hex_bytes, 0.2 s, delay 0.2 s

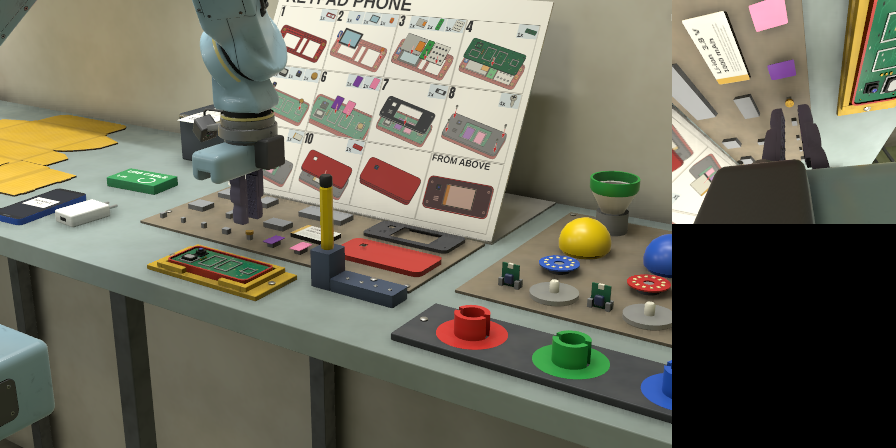R -109 384 1130, 0 100 0, -59 0 -81, 15. Base. Camera 421, -1 34 94, 100 2 0

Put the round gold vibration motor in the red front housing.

7FB7F8824800800800CBC800800800
